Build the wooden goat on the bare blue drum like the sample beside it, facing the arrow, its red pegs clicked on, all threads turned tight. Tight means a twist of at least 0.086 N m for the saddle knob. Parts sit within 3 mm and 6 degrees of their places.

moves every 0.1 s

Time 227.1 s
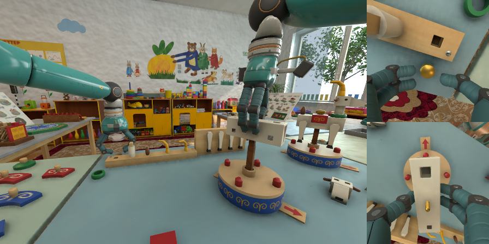C512 R541516328499600500427499432031t500475645i512524646m488524646e603466284 L436554373501600501412501453033t500526629i512475631m488475631e410479304 E506512

R500509500
R500508500
R500508500
R500508500
R500505500
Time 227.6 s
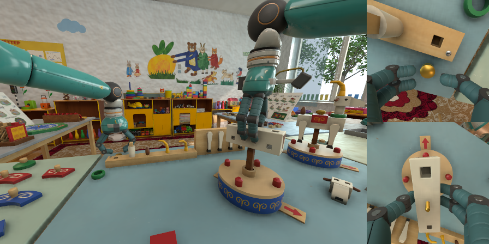C512 R541520328499600500427499432031t500475645i512524646m488524646e603469284 L436554373501600501412501453033t500526629i512475631m488475631e410479304 E506512

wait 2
R500501500t500505499i500496499m500496499
Rt500499500i500499500m500499500
Rt500498500i500502500m500502500
Rt500497500i500503500m500503500
Rt500497500i500504500m500504500
Rt500495500i500506500m500506500
hold
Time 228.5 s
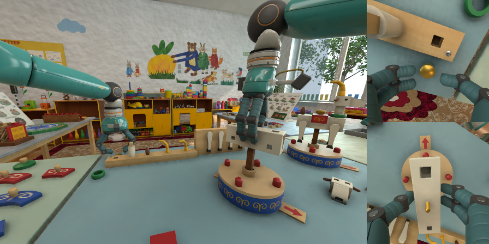C512 R541521328499600500427499432040t500471645i512528646m488528646e603469284 L436554373501600500412501453033t500526629i512475631m488475631e410479304 E506512

Rt500497500i500504500m500504500
Rt500498500
hold
R500495500
R500485500e500489500
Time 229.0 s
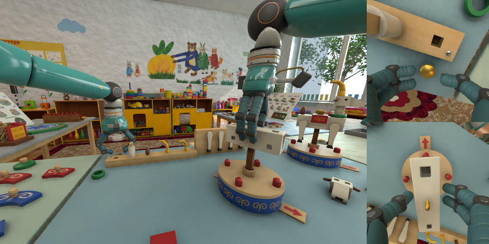C512 R541519328498600500427499432047t500467645i512532646m488532646e603469284 L436554373501600500412501453033t500526629i512475631m488475631e410479304 E506512

R500479500
R500479500
R494479496500497500500t500494500i500506500m500506500
R485478488500493500500
R472480478500488500500
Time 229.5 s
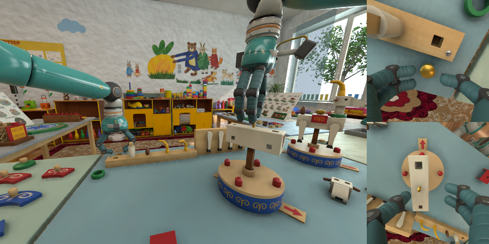C513 R536512321498600500432499426056t500463645i512536647m488536646e601467282 L435559371501600500412501453033t500526629i512475631m488475631e409484302 E506512

R462484470500483500500
R455489466500480500500
R454494464500480499500e471494514
R455503464500479499500e469498514
R457514466499478500500e468506513
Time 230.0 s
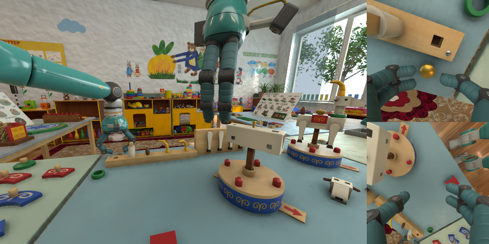C512 R512505305500600500465500406058t500461645i512537646m488537646e587459292 L436554373501600500412501453033t500526629i512475631m488475631e410479304 E506512

R462527470499478500500
R469539477500478501500
R476549481500479501500
R479552483500480500500
R481551485500481500500
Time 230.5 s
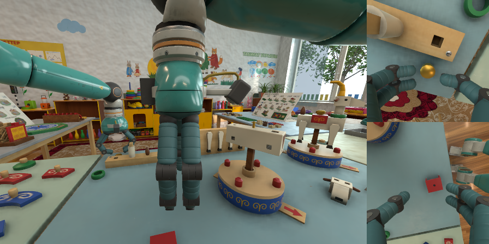C512 R497529293500600500505500400059t500461645i512537646m488537646e573473296 L436554373501600500412501453033t500526629i512475631m488475631e410480304 E506512

R482548486500482500500
R487541489500486501500
R493532494500493501500
R498521498
R500509500
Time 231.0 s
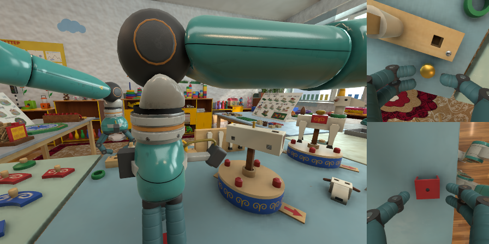C512 R492547289499600500522500402059t500461645i512537646m488537646e567485295 L436554373501600501412501453033t500526629i512475631m488475631e410480304 E506512

R500502500500500500500
hold
hold
R500507501
R500514501
R500516500t500505500i500496500m500496500
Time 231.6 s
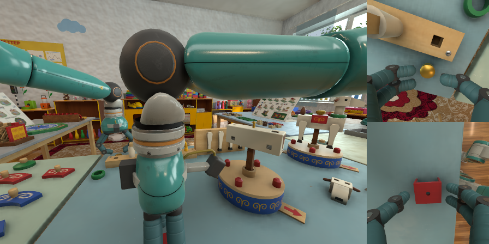C512 R492551289499600500522500402058t500461645i512537646m488537646e567487295 L436554373501600500412501453033t500526629i512475631m488475631e410480304 E506512

R500514500t500503500i500497500m500497500
R500508500t500505500i500495500m500495500
R500502500t500505500i500495500m500495500
Ri500495500m500495500
R500500500t500506499i500495499m500495499
